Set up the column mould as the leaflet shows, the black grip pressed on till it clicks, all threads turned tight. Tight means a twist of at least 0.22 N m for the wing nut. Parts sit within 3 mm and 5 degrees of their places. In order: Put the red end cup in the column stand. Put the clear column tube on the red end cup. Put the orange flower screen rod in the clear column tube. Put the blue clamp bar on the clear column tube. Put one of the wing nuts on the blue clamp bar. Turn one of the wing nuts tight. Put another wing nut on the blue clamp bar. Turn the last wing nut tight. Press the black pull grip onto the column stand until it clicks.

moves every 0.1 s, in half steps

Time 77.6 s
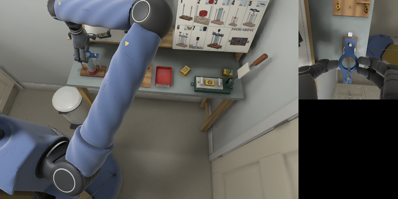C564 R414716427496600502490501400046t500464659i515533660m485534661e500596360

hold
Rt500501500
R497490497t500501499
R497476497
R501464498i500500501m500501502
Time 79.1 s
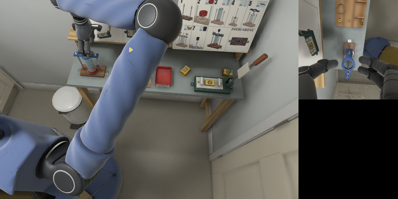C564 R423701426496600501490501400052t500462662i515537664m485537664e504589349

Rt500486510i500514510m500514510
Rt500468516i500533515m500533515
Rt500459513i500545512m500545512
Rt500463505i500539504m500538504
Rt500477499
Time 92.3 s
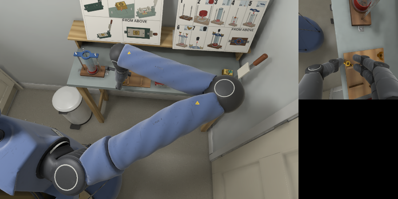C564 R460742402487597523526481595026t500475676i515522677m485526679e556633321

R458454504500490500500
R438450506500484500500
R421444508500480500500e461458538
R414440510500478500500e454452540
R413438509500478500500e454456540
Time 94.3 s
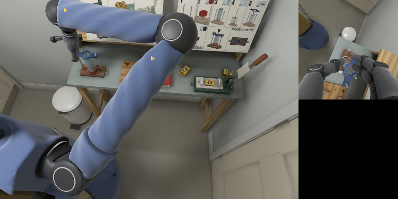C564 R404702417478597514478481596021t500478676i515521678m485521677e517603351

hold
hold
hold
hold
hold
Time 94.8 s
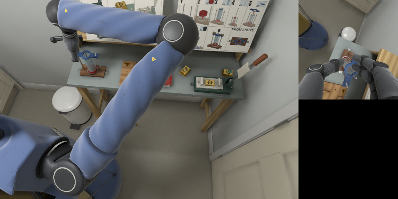C564 R404702417478596515478480596021t500477676i515521678m485521678e518603351

hold
hold
hold
hold
hold
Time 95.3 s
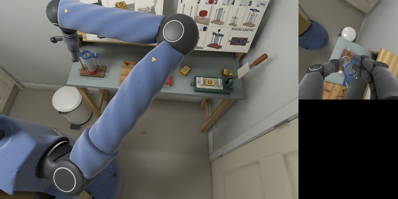C564 R404702417478596515478480596021t500477676i515521678m485521678e518603351

hold
hold
hold
B498499500
B491497500
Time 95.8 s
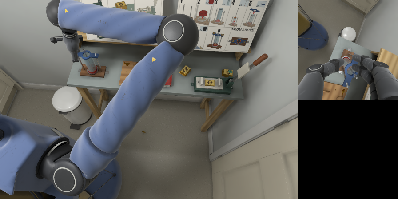C564 R404703416478596515478480596021t500477676i515521678m485521678e518603351

R497496497 B482493500
B472488500
B462485500
B454482500
B447479500
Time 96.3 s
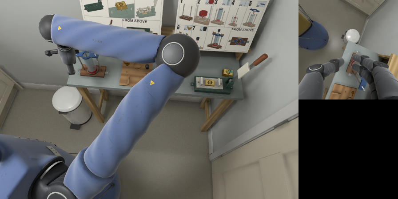C564 R402702398478596515478480596021t500477676i515521678m485521678e516603332

B442477500
B439476499
B438475499
B438475500
B440476500
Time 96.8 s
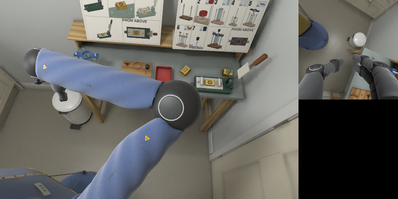C564 R399702360478596515478480596021t500477676i515521678m485521678e513603298

B445478500
B451480499
B459483499
B467487500
B477491500
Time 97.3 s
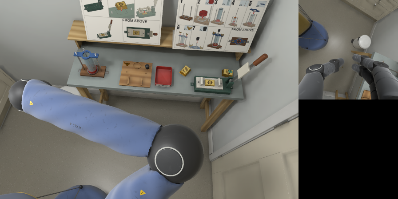C564 R397702336478596515478480596021t500477676i515521678m485521678e510603272

B488495500
hold
hold
hold
hold
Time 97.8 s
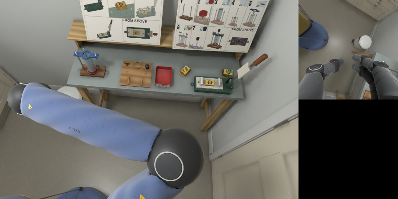C564 R397702334478596515478480596021t500477676i515521678m485521678e510603268

R497496495
R497502497
R497508500e504514501
R497516500e503522500
R497522500e504528498
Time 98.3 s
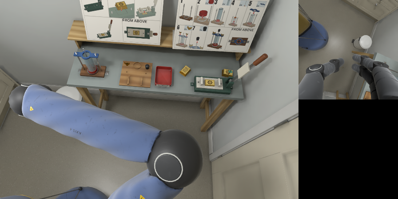C564 R397704334478596515478480596021t500477676i515521678m485521678e510605268

R497526500e504532498
R497532497e503538500
R497538497e504544501
R497544500e504548501
R497550500e505552504
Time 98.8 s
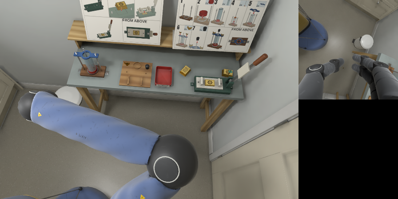C564 R397714334478596515478480596021t500477676i515521678m485521678e510615268

R498550499e505552504
R497542497e504546501
R496536499e504542498
R497538500e503544500
R498538499e503546500
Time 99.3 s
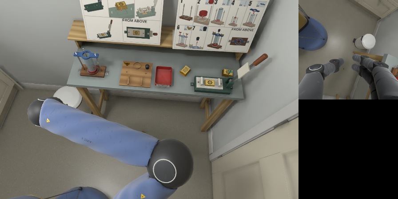C564 R397727334478596515478480596021t500477676i515521678m485521678e510627269

R498538499e504546498
R497540500e503546500
R497542500e504546501
R497540497e504544501
R497538497e503542500
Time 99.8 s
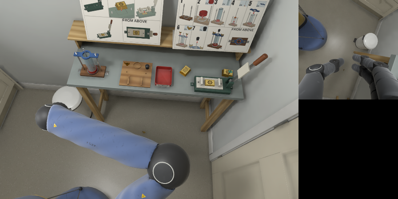C564 R397739334478596515478480596021t500477676i515521678m485521678e510638269

R497536500e503542500
R497536500e503544500
R498540499e504546501
R498538499e504544498
R498540499e503544500
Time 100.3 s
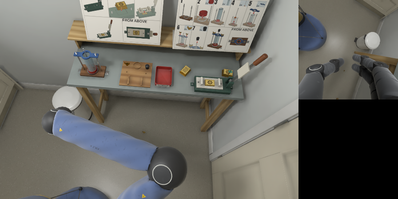C564 R397750334478596515478480596021t500477676i515521678m485521678e510649269

R497540500e503544500
R497538500e503544500
R498536499e503544500
R497536497e503544500
R497542497e504546501
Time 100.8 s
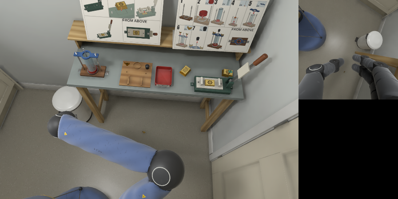C564 R397761334478596515478480596021t500477676i515521678m485521678e510660269

R497542500e504546501
R499538502e503544500
R498538499e503544500
R497538497e503544500
R498540499e503544500
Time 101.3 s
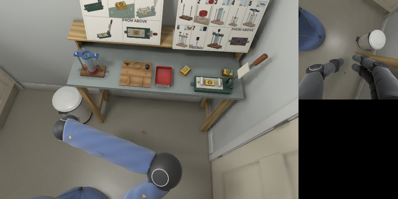C564 R397772334478596515478480596021t500477676i515521678m485521678e510672269

R497540500e503544500
R497540500e503546500
R498542499e503548500
R498542499e504548501
R498538499e503544500
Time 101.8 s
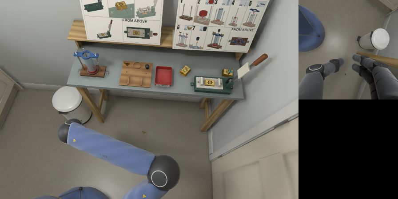C564 R397784334478596515478480596021t500477676i515521678m485521678e510683269

R497540500e503544500
R497542500e503546500
R498542499e504548501
R498538499e504546501
R498538499e503544500
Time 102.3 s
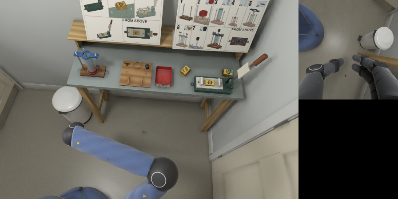C564 R397795334478596515478480596021t500477676i515521678m485521678e510695269

R498534499e503542497
R498528499e501538496
R497522500e501530496
R497516500e501522498
R498508499
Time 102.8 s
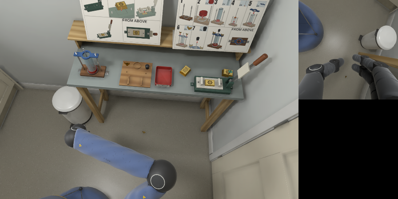C564 R397802334478596515478480596021t500477676i515521678m485521678e510703268

hold
hold
hold
hold
R511516506498494499500t500498500i500502500m500502500
R526534513500490497500t500491500i500509500m500509500
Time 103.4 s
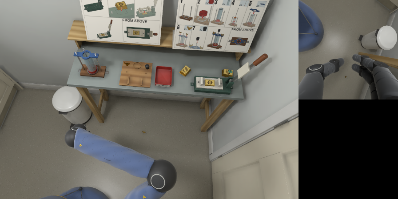C564 R398803334478596514476481595022t500477676i515522678m485522678e511704268

R543556520498484496500
R554568526498478496500t500494500e525538507
R561576529498476496500
R564578529499476494500
R566580530501474493500
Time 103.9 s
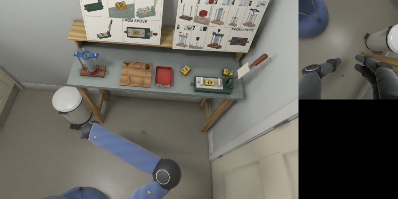C564 R411820340478597509460483590039t500469677i515530678m485530678e517714271

R564582529499474492500e513536516
R564580529499474492500e507532516
R564578529501476493500e507534516
R564580529501476493500e509538518
R564580529501474493500e505538519
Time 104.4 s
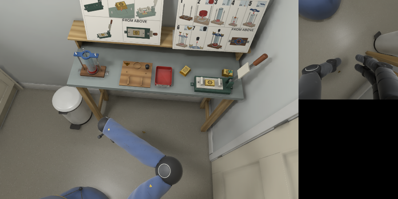C564 R430845350482598502437487576039t500469677i515530678m485530678e520724275

R563580530501474493500e501536521
R564580529501476493500e500536523
R564578529501476493500e500536523
R564580529502476491500e500538523
R566580530503476493500e497540523
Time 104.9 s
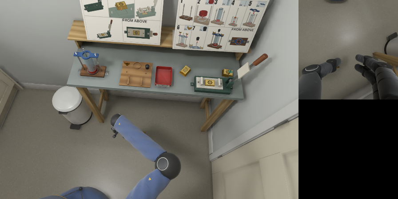C564 R448867358488599499420491559039t500469677i515530678m485530678e520734281

R564580529503476493500e497540523
R564578529503474493500e494538523
R564578529503474493500e504558521
R564578529503476493500e516578515
R564580529503476493500e517586514
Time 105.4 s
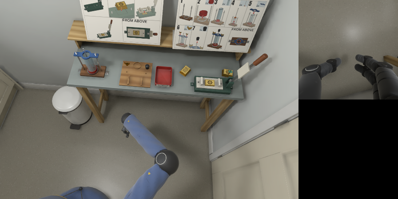C564 R466889366493600498408494538039t500469677i515530678m485530678e520747287

R560582528502476494500e511584514
R559584529502478494500e506578515
R554586529504480495500e510590510
R550588530504480495500e503588513
R546592529504482495500e489576520
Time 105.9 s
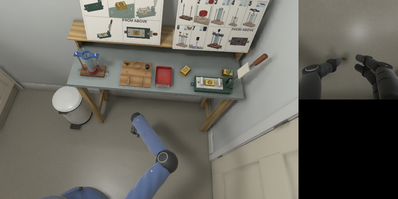C564 R482914374496600498402497517039t500469677i515530678m485530678e522769290

R538590533504484495500e479564526
R533584529503488497500
R525578526504490498500e491588511
R521566522503492500500
R517556517503494500500
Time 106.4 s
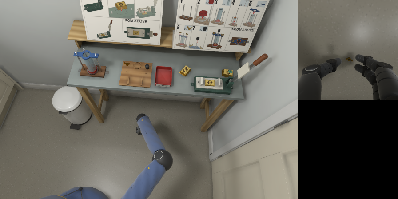C564 R491936382498600499400498505039t500469677i515530678m485530678e517788295

R509536515503496497500
R507524508501496498500
R503510505
R502504501
hold
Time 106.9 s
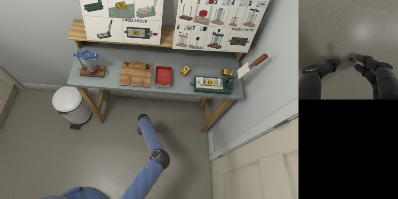C564 R493943384498600499400498502039t500469677i515530678m485530678e515793297

hold
hold
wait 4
R503496500
hold
hold
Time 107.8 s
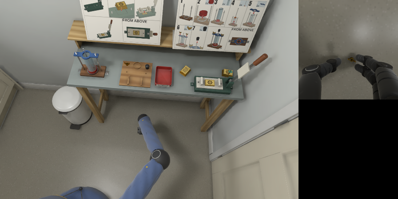C564 R493943384498600500400498502039t500469677i515530678m485530678e515793297

hold
R493510505501502498500
R487522510
R484528510
R488526508500502500500
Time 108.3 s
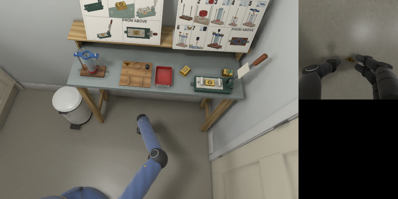C564 R491948386498600500400498503039t500469677i515530678m485530678e512797299

R492528504
R497526503
R499522502
R500516500
R498508499
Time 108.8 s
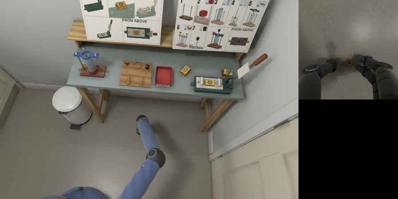C564 R490955386498600500400498504039t500469677i515530678m485530678e509803300

hold
R499498502
R500498500
hold
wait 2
R497502500
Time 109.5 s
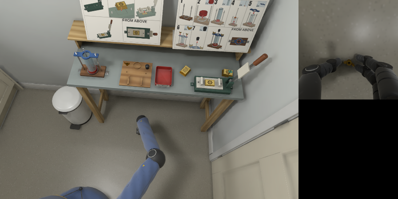C564 R490955386498600500400498504039t500469677i515530678m485530678e509803300

R496508502
hold
hold
hold
Rt500505500i500495500m500496500
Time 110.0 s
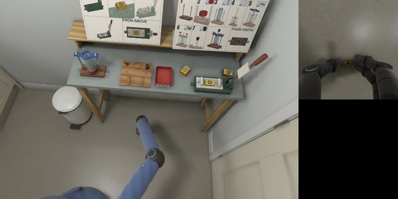C564 R490956387498600500400498504039t500469677i515530678m485530678e508805300

hold
Rt500505500i500495500
Rt500505500i500495500m500496500
Rt500501500i500496500m500496500
Rt500502499i500499499m500499499
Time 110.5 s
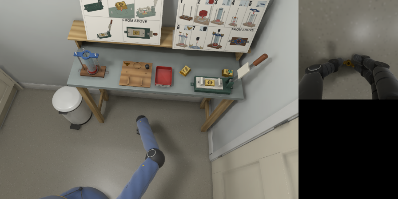C564 R490956387498600500400498504028t500474677i515523678m485527678e508805300

Rt500504498i500498499m500497499
hold
Rt500505499m500496499
Rt500504499m500495499
Ri500499500
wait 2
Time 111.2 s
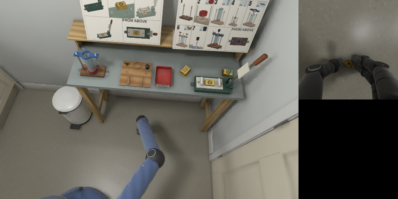C564 R490957387498600500400498504026t500476676i515521677m485527678e508805300

R498482499e500488500
R498466499
R500456500
R498458496
R493454492500496500500
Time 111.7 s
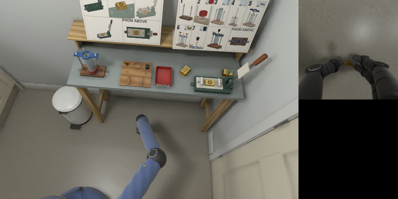C564 R489949386498600500400498504025t500476676i515521677m485527678e511798299

R492446488500494500500
R485432475500492500500e523446488
R477422465500488500500e527436483
R475414461498484499500
R473412460497484500500
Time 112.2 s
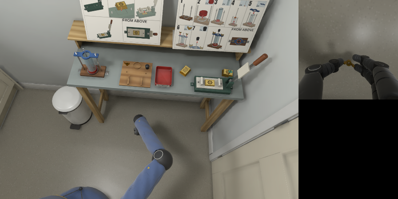C564 R485931379499600501400499494025t500476676i515521677m485527678e518782294

R470412460499484502500
R473412460499484502500e518434478
R469412462497484500500e514436480
R468412464498486499500e511440480
R465414464498486499500e507442482
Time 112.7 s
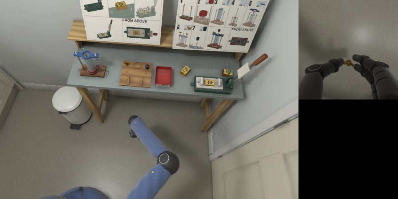C564 R477908368499600501402500480025t500476676i515521677m485527678e524764287

R462414467497484500500e503442484
R457414470497484500500e497442487
R455414473499484502500e497448487
R451414475499484502500e492448491
R449416477497486500500e487446494
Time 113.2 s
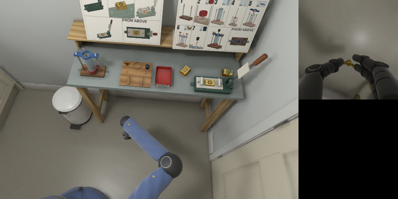C564 R465885360499600502406499466025t500476676i515521677m485527678e524748283

R447418480497486500500e481448498
R443418482497486500500e480450499
R441418483500486500500e477452500
R439420486500486500500e474450500
R439422486497486500500
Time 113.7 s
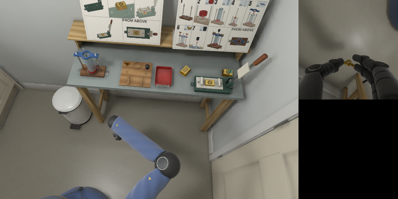C564 R450864355499600502411500454025t500476676i515521677m485527678e519732281

R439422486497486500500
R440420488499486502500
R439420486499486502500t500502500m500494499e470452499
R439422486500486500500e464448499
R438422488500486500500
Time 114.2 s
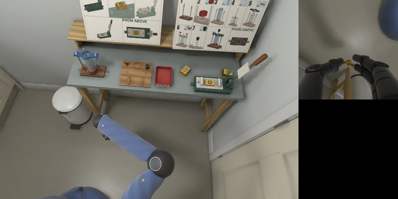C564 R434843351499600501418500442026t500475676i515521677m485527678e510718281

R439422486498486499500
R439422486498486499500t500504499i500499500
R439422486499486502500e464454494
R442422486499486502500
R439420486500486500500
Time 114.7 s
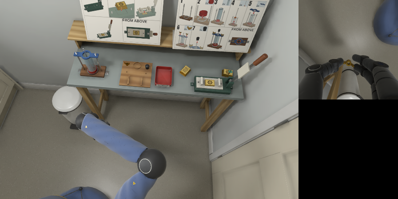C564 R420824348499600501426500433025t500475677i515520677m485527678e500705279

R439422486500486500500
R439422486499486502500
R439424486497486500500e456456490
R443428487498488499500e455456489
R448432488500488500500e459462490
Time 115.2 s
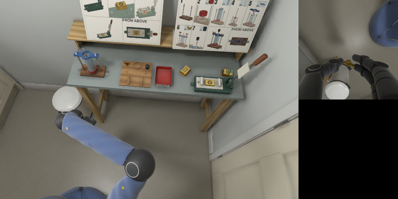C564 R402802344499600501436500423025t500475677i515520677m485527678e488693277

R456442490500490500500
R462452490500492500500
R471464494500494500500
R480476496
R488486498500498500500t500504499i500499500m500494498
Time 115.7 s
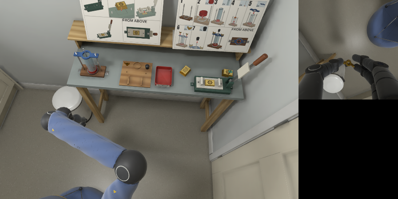C564 R393790342499600501441500419025t500475677i515520677m485527678e481686274

hold
hold
R498498499
hold
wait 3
R497500497
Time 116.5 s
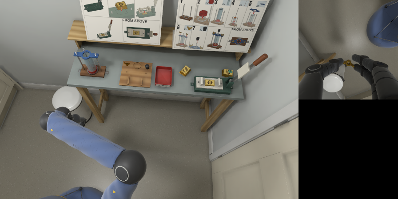C564 R393790342499600501442500419025t500475677i515519677m485526678e481686274

hold
hold
R497498500
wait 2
R498494499
R498488499e500492500
R498482499e500484500
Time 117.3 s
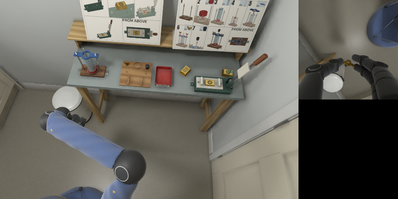C564 R393789342499600501442500419025t500475677i515519677m485526678e480685274

R497476500e500478503
R497470500e502474504
R498464499e503466503
R498458499e502462501
R498452499e500460500
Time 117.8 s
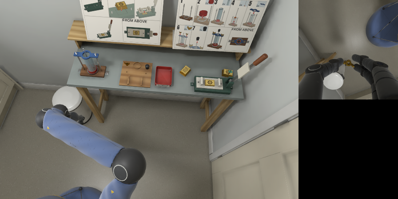C564 R393781342499600501442500419025t500475677i515519677m485526678e480676274

R497446500e500458497
R497450500e498458499
R498456499e502462501
R498462499e502464504
R498460499e502462504
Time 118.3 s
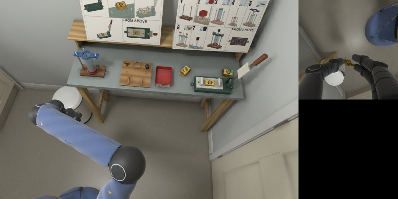C564 R393768342499600501442500419025t500475677i515519677m485526678e480665274

R497454500e500460503
R497454500e502460501
R498458499e502462501
R498460499e503462503
R498458499e500460503
